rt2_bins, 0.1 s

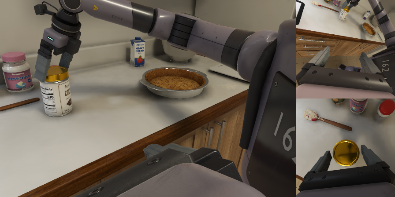R 573 -450 1046, 41 -8 -91, -19 -98 0, 94. L 309 44 1141, 23 -81 -54, -85 -44 30, 94. Camera 267 135 1261, 6 -90 -44, -100 -8 4

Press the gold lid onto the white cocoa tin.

0 124 128 140 128 128 128 0 128 128 128 128 128 128 0
